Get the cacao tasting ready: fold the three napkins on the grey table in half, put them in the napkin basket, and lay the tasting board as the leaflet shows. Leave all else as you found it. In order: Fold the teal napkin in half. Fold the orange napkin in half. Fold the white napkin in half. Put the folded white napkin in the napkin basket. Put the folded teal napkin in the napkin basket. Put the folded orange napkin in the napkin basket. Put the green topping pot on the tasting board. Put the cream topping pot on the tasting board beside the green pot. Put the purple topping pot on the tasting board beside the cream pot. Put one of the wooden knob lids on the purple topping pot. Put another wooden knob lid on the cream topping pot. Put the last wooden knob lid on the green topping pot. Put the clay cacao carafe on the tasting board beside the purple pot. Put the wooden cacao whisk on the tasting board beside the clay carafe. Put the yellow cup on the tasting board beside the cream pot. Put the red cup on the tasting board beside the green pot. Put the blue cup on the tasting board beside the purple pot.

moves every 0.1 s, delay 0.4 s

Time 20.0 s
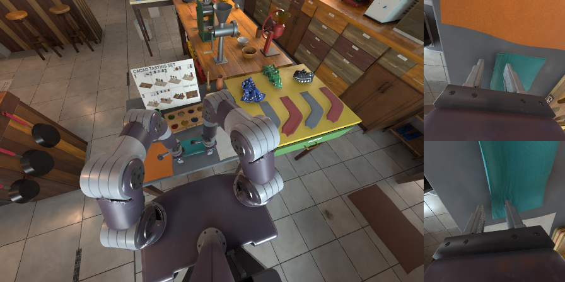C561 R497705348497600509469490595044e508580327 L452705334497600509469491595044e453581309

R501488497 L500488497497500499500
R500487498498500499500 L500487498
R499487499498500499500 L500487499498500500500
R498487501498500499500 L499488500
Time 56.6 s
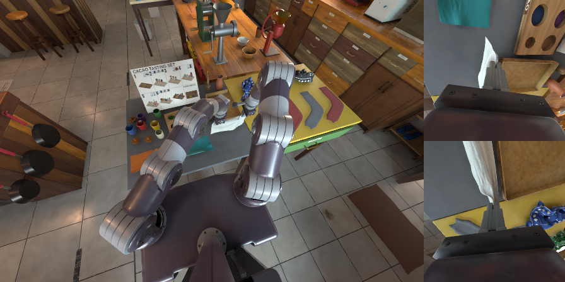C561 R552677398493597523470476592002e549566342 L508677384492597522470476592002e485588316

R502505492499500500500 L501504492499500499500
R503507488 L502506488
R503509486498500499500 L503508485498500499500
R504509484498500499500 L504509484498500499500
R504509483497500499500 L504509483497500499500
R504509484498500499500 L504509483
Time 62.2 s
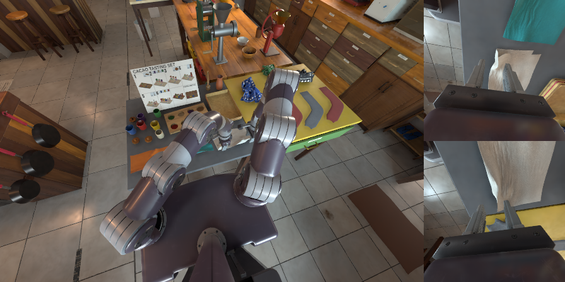C561 R563698367500600499469500595041e557575345 L518698352500600499469501595041e492590312

R499509499 L499510500
R500507499 L499507499
R500505499 L499504499
L500501499
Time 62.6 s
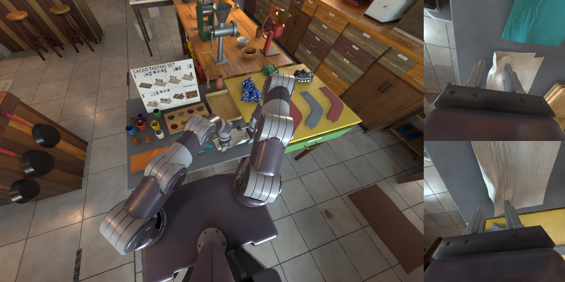C561 R563703368500600500469500595041e557580347 L517704353500600499469501595041e492596313

hold
hold
hold
R499499500500500500491 L499499499501501499491
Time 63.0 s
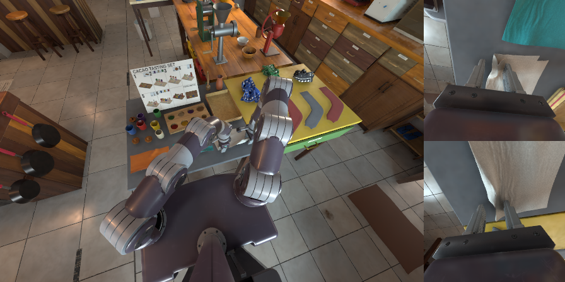C561 R563707368500600500469500595041e557583348 L517707353500600499469500595041e492598314

R499499500500500500483 L499499499501501499483
R499499500 L499499499500500500500
R499498500500500500492 L499499500500499500492
R499498501
R499499501 L499499499500500500500
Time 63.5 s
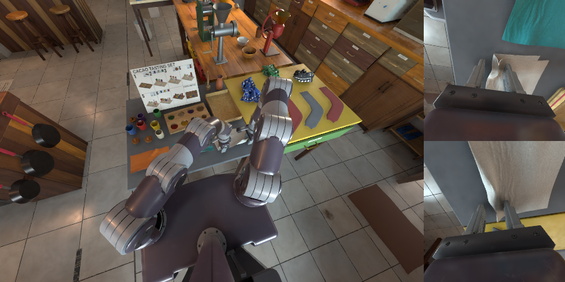C561 R563707369500600500469500595024e557583348 L517707353500600500470500595024e492598314

L499499499
R499499499
hold
R499499498500500500493 L499499499500500500492
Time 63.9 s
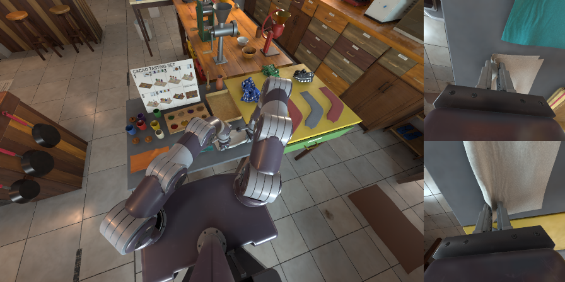C561 R562707369500600500469500595016e557583348 L517707354500600500469500595016e492598314

hold
hold
hold
hold
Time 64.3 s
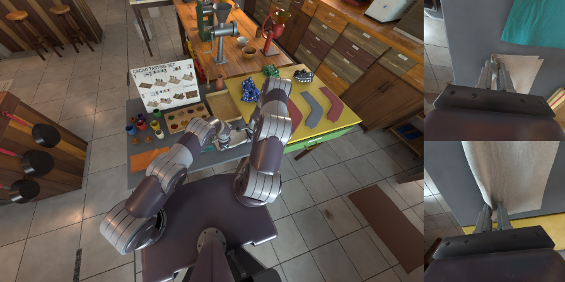C561 R562707369500600500469501595008e556583348 L517707354500600500469500595008e492598314

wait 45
R500499499501500500495
hold
L500500499500500500495
R499499500
hold
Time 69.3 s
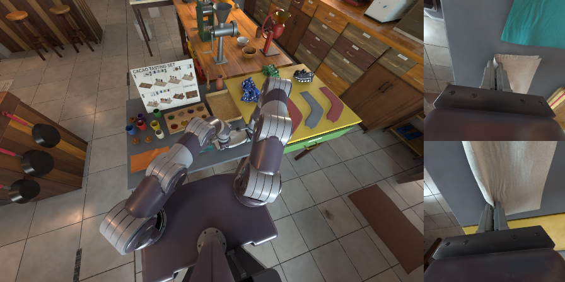C561 R562707369500600500469500595002e557583348 L517707354500600500469500595007e491598314

R499499499500500500490
hold
hold
hold
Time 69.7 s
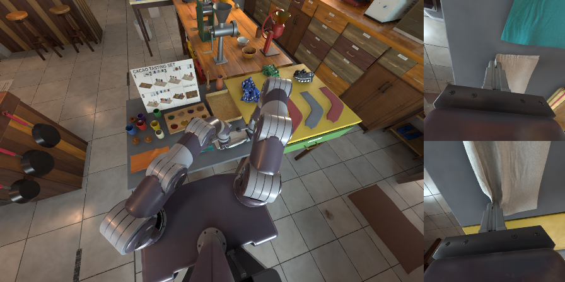C561 R562707370500600500469500595002e557583348 L517707354500600500469500595002e492598314

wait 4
R499492501 L498492501
R499484503 L497484504
R497477506 L497477507
R496472508 L496472509
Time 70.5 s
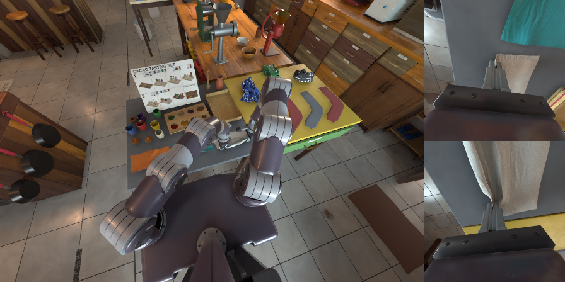C561 R562707369500600500469500595002e557583348 L517707354500600500469500595002e492598314

R496470510 L495469510
R495470511 L495470511
R495470512 L495471513
R495471513499499500500 L495471512500499501500
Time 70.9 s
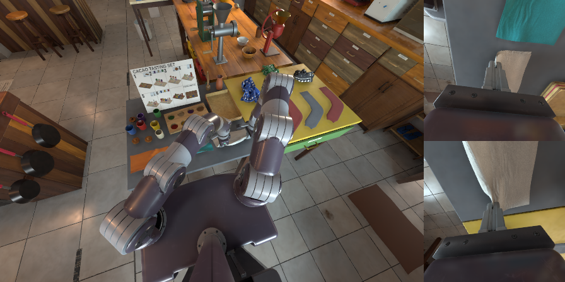C561 R561698372500600500469500595002e555576346 L516698357501600500469500595002e490592314

R494474513499497500500 L496474507500497500500
R493477511499494499500 L498477502500494500500
R492481511499490499500 L500481496499490500500
R492484511498486499500 L501484491498486499500
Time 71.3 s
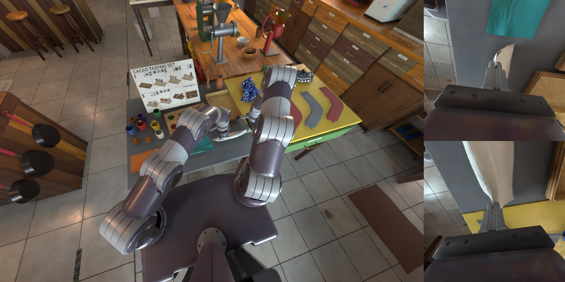C561 R560686378500600500469500595002e552568343 L514686363500600500469500595002e487586314

R491486511498485499500 L502486488497485498500
R490486511498484499500 L503486488497485499500
R489486510498484499500 L504486488497484499500
R489486510498484498500 L504486488498484498500
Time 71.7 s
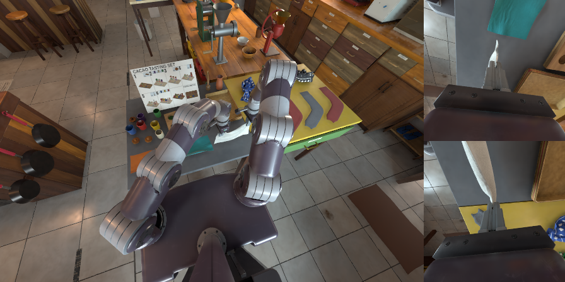C561 R557678383502600498456503590002e549564343 L514678362501600499456502590002e486580313

R489487509498485498500 L505487489498485498500
R488488508498485498500 L505488489498485498500
R487490509498485498500 L506490491498485498500
R487492508498484498500 L506491491498484498500
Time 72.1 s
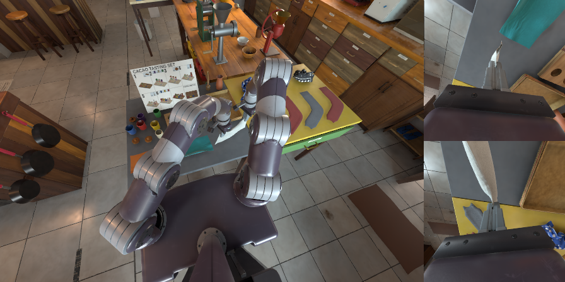C561 R553672388504600496436506577002e545564343 L516672358504600496436506577002e486574310

R487493507499484498500 L507493492498484498500
R486493507499485498500 L507494492498485498500
R486495506499485498500 L508495493499485497500
R485497505499484498500 L508496494499485497500
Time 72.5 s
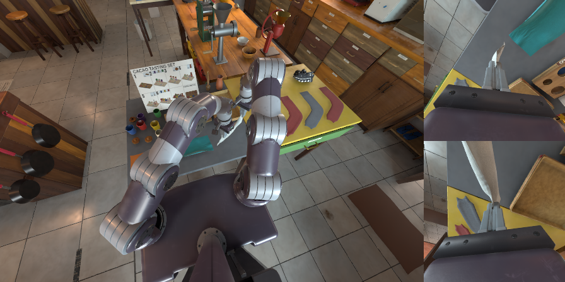C561 R548668392509599494421511560002e541564344 L519668354508600495421509560002e486570308

R485498505499484498500 L509498495499484497500
R485498505499485498500 L509498496499484497500
R485499504500485498500 L509499496499485497500
R484499503500484497500 L509499497499485498500
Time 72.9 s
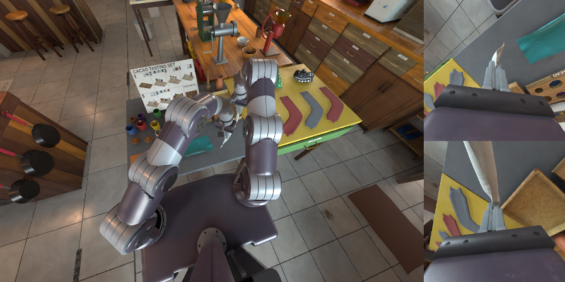C561 R541666396513599495408514537002e536565345 L523666351513599495408514538002e486568307

R484498502500484497500 L509499498500485498500
R484498502500485498500 L509499498500485497500
R484499501500485498500 L510499499500484497500
R484499501500485497500 L510499500500484497500
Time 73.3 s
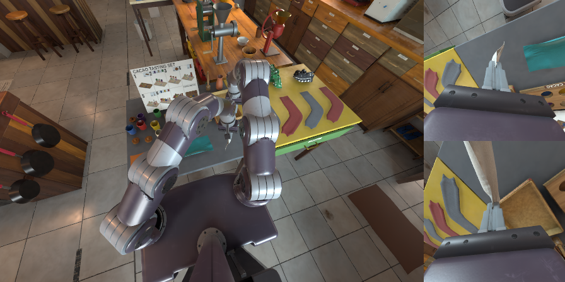C561 R535666398518598497403518515002e531566345 L528666351517599497403517515002e487567306

R484499500500484497500 L510499501500485497500
R484499499500485498500 L509499502501485497500
R486499499501486498500 L508499502501486497500
R487498498501488498500 L507498501501488498500
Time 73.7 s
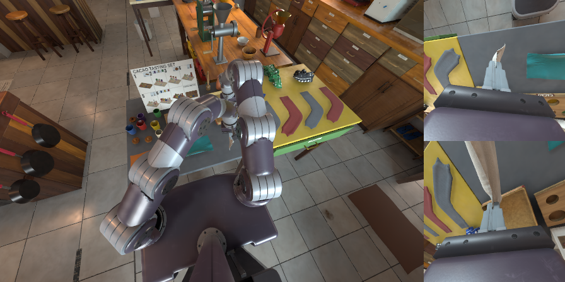C561 R528666399522598501403522493002e526567344 L532666351521598502402521492002e489567305

R490498498500491499500 L505498501500491498500
R493499499500494499500 L504498501500494498500
R496499499
L500499499501499500500
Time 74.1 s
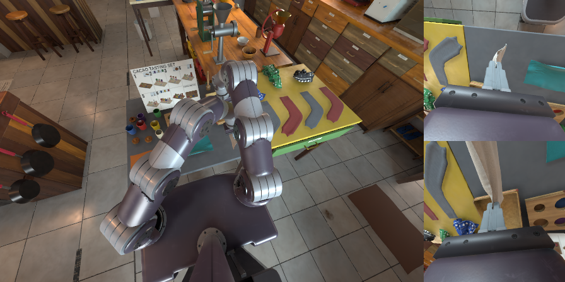C561 R523666399524597506406524476002e522566343 L535666352523597506406524476002e490567304

R500499499500499500500
R500499499
hold
hold
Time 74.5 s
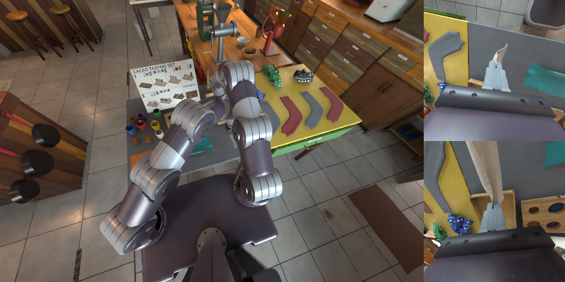C561 R521666399524597507408525471002e521566343 L536666353524597508408525470002e490567304

hold
Le500504501
Re500500501 Le497508498
hold
Re500500501 Le496510496
Re499500502 Le496512496
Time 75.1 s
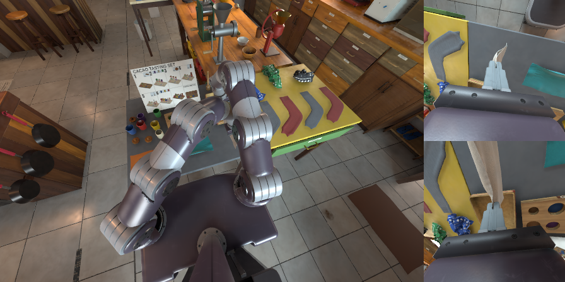C561 R522666399524597507408525470002e521566343 L536666353524597508408525470002e490568303

L499499499500500500500
Re500501501 L499500498e498508498
hold
hold
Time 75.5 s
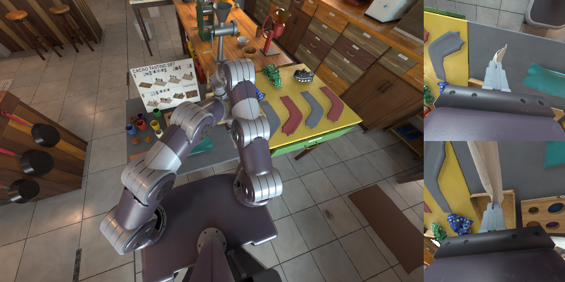C561 R522666399524597507408525470002e521565343 L536666353524597508408525470002e489571301

hold
B501500500
B506497500
B516493500
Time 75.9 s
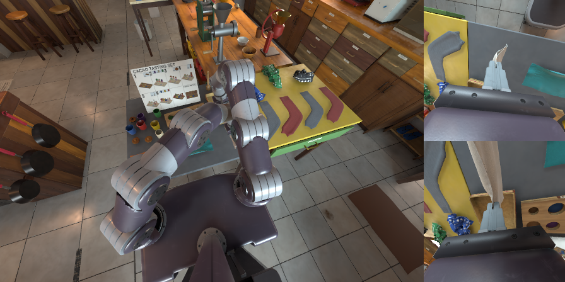C561 R522666399524597507408525470002e521565343 L536666353523597508408525470002e488573301

B528488500
B538483500
B547479500
B553476500
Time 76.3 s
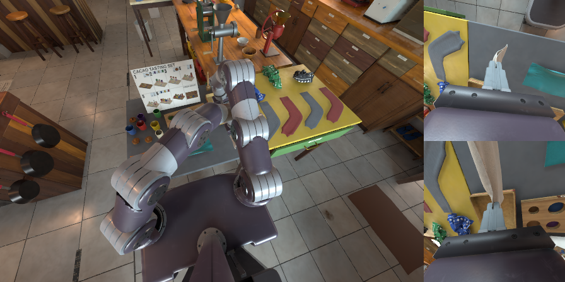C560 R522666400524597508408525470002e521566346 L536666354524597508408525471002e489573303

B557475500
B560474500
B560474500
B557475500
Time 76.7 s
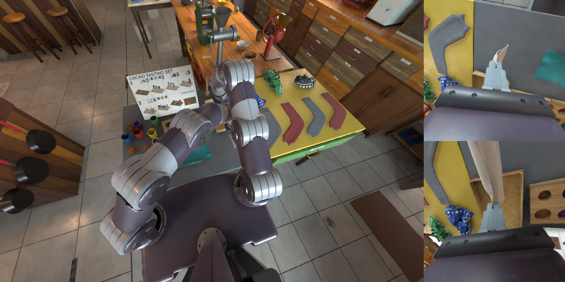C561 R522666399524597507408525470002e521566344 L536666353523597508408525470002e488573301

B552477500
B545479500
R499497496 B537483500
B527488500
